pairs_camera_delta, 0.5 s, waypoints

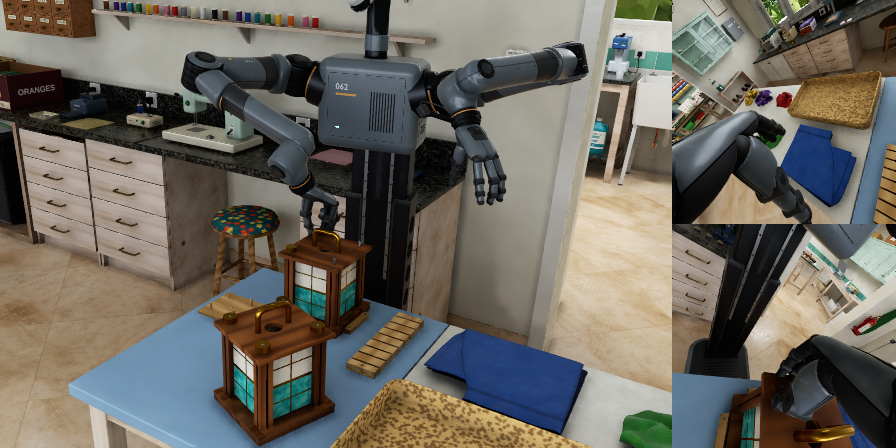R -47 13 1644, -6 93 37, 85 -14 50, 19, tips 16 29 123, 25 65 124, 6 64 124, -14 43 56. L 286 -75 1383, -5 93 37, -43 -36 83, 96, tips 17 13 122, 29 -106 123, 6 -107 125, -18 -107 121. Base. Camera 824, 3 -93 -37

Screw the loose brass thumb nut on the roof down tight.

R: position x=+0 y=+0 z=+0 rotation rx=-1.6 ry=+29.3 rz=+11.5 grip=-1 thumb thumb_x=+0 thumb_y=-1 thumb_z=+0 index index_x=+0 index_y=+2 index_z=+0 middle middle_x=+0 middle_y=+1 middle_z=+0 ring ring_x=+0 ring_y=+0 ring_z=+0 | L: position x=+0 y=+0 z=+0 thumb thumb_x=+0 thumb_y=+0 thumb_z=+0 | base forward=+0 left=+0 turn_left=+0.0
